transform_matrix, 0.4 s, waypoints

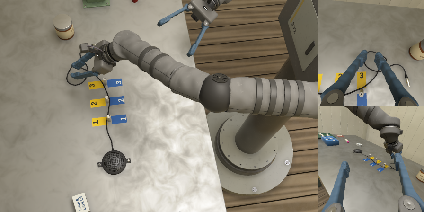R 449 -121 162, 74 67 -7, 64 -67 37, 124. L 788 -81 73, 71 -10 -70, -15 -99 0, 22. Camera 646 578 1271, -9 -38 -92, -99 13 4
right matrix: -0.200 0.643 0.740 0.449 0.317 -0.672 0.669 -0.121 0.927 0.368 -0.070 0.162; gripper: 0.124
left matrix: 0.693 -0.147 0.706 0.788 -0.104 -0.989 -0.104 -0.081 0.713 -0.001 -0.701 0.073; gripper: 0.022

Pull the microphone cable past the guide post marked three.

right matrix: -0.199 0.642 0.740 0.449 0.317 -0.673 0.669 -0.120 0.927 0.368 -0.070 0.162
left matrix: 0.695 -0.149 0.703 0.723 -0.105 -0.989 -0.105 -0.052 0.711 -0.001 -0.703 0.147; gripper: 0.063
